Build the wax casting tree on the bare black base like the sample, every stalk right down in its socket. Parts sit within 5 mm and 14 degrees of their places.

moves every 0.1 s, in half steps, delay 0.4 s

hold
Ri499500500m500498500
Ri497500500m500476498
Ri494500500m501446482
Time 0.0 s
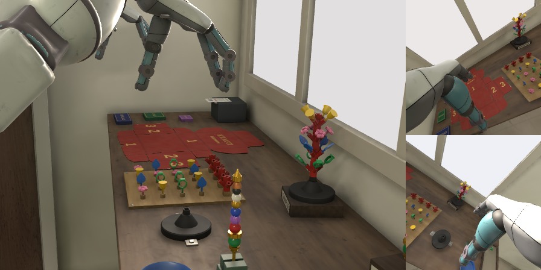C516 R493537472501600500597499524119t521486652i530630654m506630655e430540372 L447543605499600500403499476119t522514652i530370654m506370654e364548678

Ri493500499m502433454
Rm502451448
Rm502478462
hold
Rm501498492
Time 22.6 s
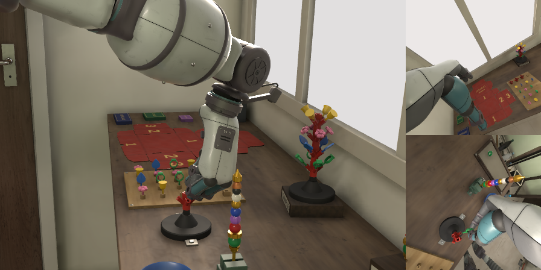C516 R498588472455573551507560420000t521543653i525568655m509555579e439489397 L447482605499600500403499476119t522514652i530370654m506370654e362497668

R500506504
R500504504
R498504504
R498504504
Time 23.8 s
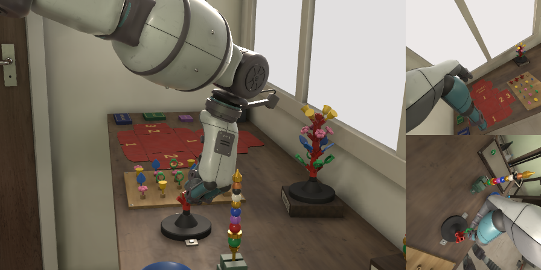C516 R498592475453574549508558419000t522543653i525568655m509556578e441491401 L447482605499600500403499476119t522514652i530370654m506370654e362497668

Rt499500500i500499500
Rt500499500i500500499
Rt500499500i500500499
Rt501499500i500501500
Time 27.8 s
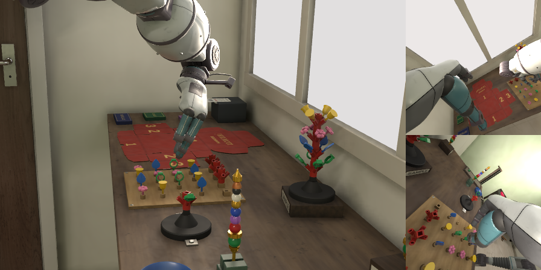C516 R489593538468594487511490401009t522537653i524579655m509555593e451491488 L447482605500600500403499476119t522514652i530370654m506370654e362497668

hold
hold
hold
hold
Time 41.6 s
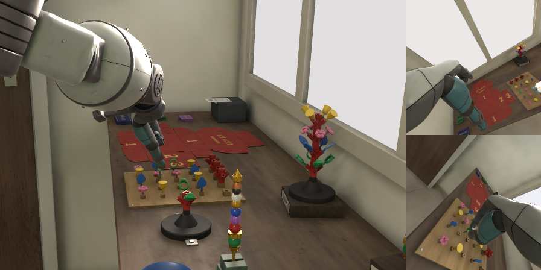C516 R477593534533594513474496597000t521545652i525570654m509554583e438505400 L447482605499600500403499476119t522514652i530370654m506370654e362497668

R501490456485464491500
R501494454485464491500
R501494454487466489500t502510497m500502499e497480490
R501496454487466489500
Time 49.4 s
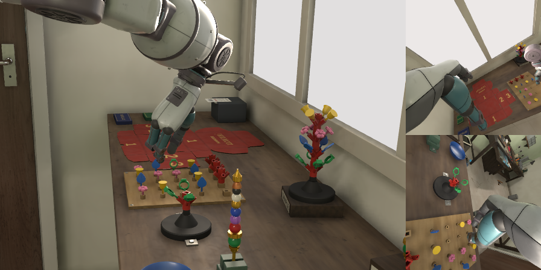C516 R482588529478591535449520416009t521538653i523579655m509554593e454496447 L447482605499600500403499476119t522514652i530370654m506370654e362497668

R503510564484466501500
R503512564484464499500
R503514564482464497500
R504520560484466497500
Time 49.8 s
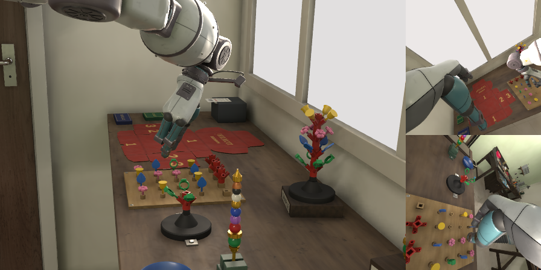C516 R483589542468593517471508405009t521538653i523579655m509554593e454497473 L447482605499600500403499476119t522514652i530370654m506370654e362497668

R504528554484468497500e461534597
R503536540488476495500e465546572
R501542520494486496500e473550538
R504538504498494496500e483542513
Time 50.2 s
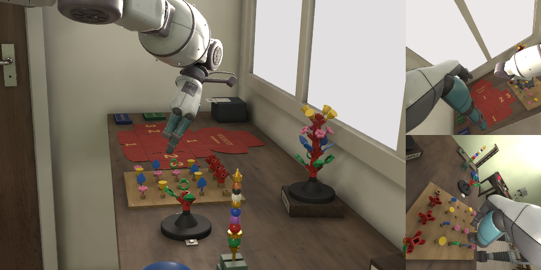C516 R484591555466594498496496400009t521538653i523579655m509554593e447500497 L447482605499600500403499476119t522514652i530370654m506370654e362496668

R502534496e490536503
R498526498e494526500
hold
hold
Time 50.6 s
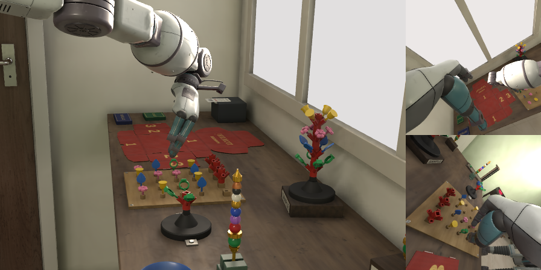C516 R484598561468594486511489401009t521537653i523579655m509554593e441509508 L447481606500600500403500476119t522514652i530370654m506370654e362496668

hold
hold
Rt500502500i500498500
Rt500504500i500496500
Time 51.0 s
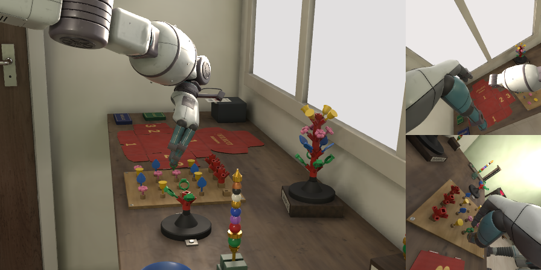C516 R484602561469594486511489401009t521537653i523579655m509554593e440512508 L447481605500600500403500476119t522514652i530370654m506370654e362497668

hold
Rt500503500i501496500
Rt500503500i501496500
hold
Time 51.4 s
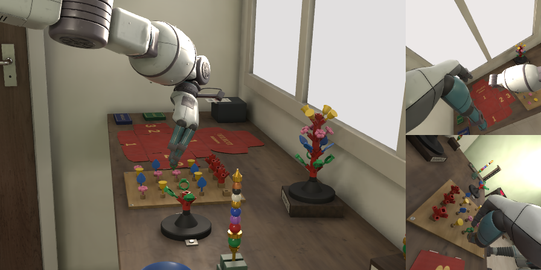C516 R484602561469594486511489401006t522539653i523577655m509554593e440512508 L447482605499600500403499476119t522514652i530370654m506370654e362497668

Rt500503500i500496500
Rt500503500i500496500
Rt500501500i500498500
Rt500503499i500497499m500500499
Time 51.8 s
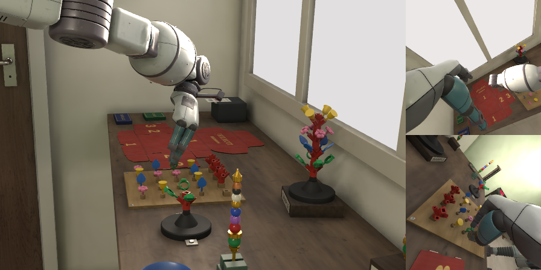C516 R484602561469594486511489401000t522543653i524573655m509554593e440512508 L447482605499600500403499476119t522514652i530370654m506370654e362497668

Rt500507497i501493497m500500496
Rt501511496i502490496
R500496500t501510497m500500496
R500486500m500500496
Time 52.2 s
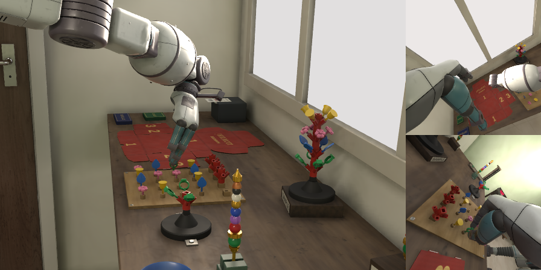C516 R484602561469594486511489401000t522543653i524571655m509554593e440512508 L447482605499600500403499476119t522514652i530370654m506370654e362497668

R500472500502496500500m500500496
R500458498506488502500m500500496
R505450488510478505500m500500496
R510454473514470505500e539436431
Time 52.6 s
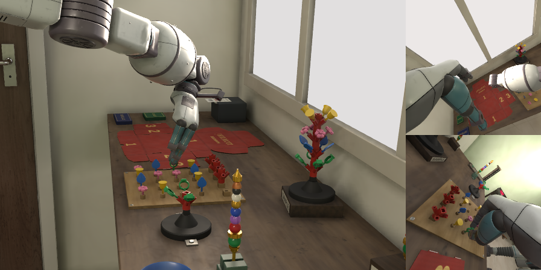C516 R484601561469594486511489401000t521545652i525570654m509554588e441512507 L447482605499600500403499476119t522514652i530370654m506370654e362497668

R517466455516466505500m500500496e540428419
R520476445516466507500e535440412
R522484442515466511500e529458410
R523488440515466511500t502510497m500501498
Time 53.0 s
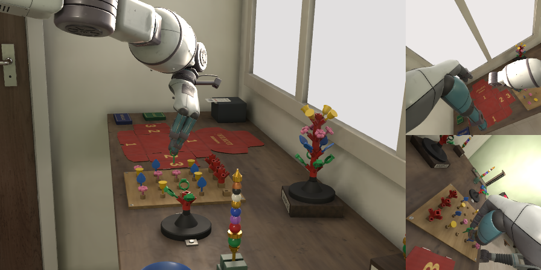C516 R485592559469594487525495403000t521545652i525570654m509554583e447502497 L447482605500600500403499476119t522514652i530370654m506370654e362497668

R524490442515466511500
R524492442513466511500
R522494442513466511500
R523496440511466513500
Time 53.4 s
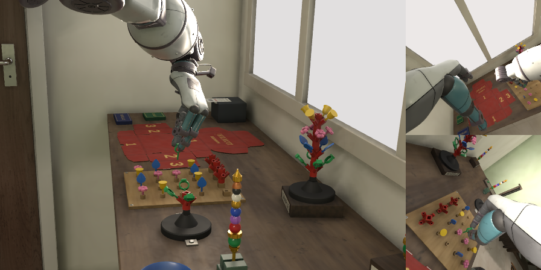C516 R489588547466593489549508413000t521545652i525570654m509555580e453492479 L447482605499600500403499476119t522514652i530370654m506370654e362497668

R524498442511466513500
R524500442511464513500
R524498442511464515500
R524498442509466515500e495502433
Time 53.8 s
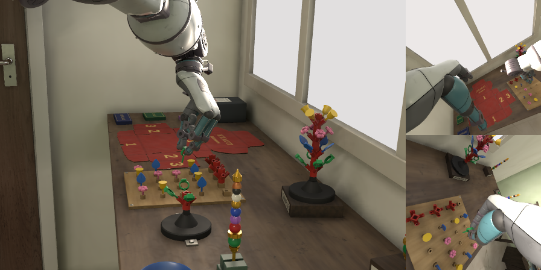C516 R494587535461591488568520429000t522545652i525570654m509555579e455488462 L447482605500600500403499476119t522514652i530370654m506370654e362497668

R522498443507466515500e493506437
R522502443507466517500
R522502442505466516500
R524502444505466516500
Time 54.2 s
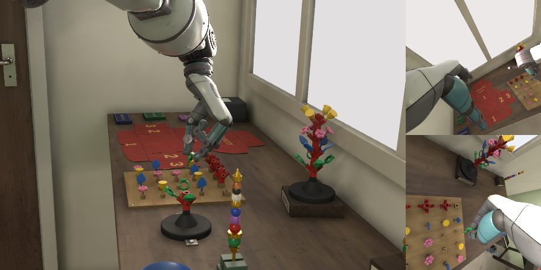C516 R499586522455588483581532451000t522545652i525570654m509555579e455486447 L447482605500600500403499476119t522514652i530370654m506370654e362497668

R522500444505466516500
R522500443503466516500
R520502445501466516500
R520502445501466516500
